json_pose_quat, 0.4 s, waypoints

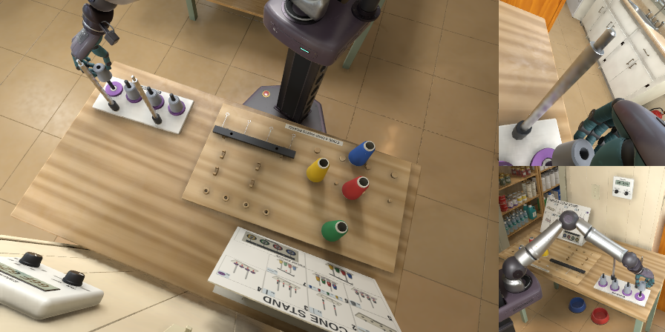R 616 -361 128, -1 -1 -100, 94 -35 -1, 31, tips 15 22 124, 21 68 125, 4 68 126, -12 61 122, -28 63 109. Base. Camera 764 361 871, -27 -20 -94, -65 76 2
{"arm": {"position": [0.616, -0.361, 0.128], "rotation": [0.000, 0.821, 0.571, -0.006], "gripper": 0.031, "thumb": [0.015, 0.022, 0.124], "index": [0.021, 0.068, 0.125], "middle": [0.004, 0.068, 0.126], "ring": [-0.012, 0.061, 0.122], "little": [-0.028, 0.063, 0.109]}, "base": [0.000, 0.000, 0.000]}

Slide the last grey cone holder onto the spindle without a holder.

{"arm": {"position": [0.616, -0.362, 0.103], "gripper": 0.016, "thumb": [0.016, 0.037, 0.121], "index": [0.020, 0.060, 0.123], "middle": [0.004, 0.060, 0.123]}}
